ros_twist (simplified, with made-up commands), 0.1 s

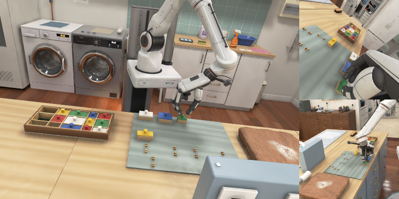R 487 82 74, 1 0 -100, -23 -97 0, 17, tips 21 47 176, 34 86 178, 9 86 178, -14 57 94, -30 55 84. Base. Camera 1259 -342 579, -84 26 -48, 23 96 12

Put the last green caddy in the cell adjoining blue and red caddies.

twist: {linear: {x: 0.001, y: -0.001, z: -0.049}, angular: {x: 0.00, y: 0.00, z: 0.00}}
gripper: {position: 0.017}
thumb: {thumb_x: 0.000, thumb_y: 0.000, thumb_z: 0.000}
index: {index_x: 0.000, index_y: 0.000, index_z: 0.000}
middle: {middle_x: 0.000, middle_y: 0.000, middle_z: 0.000}
ring: {ring_x: 0.000, ring_y: 0.000, ring_z: 0.000}
little: {little_x: 0.000, little_y: 0.000, little_z: 0.000}
cmd_vel: {linear: {x: 0.000, y: 0.000}, angular: {z: 0.00}}
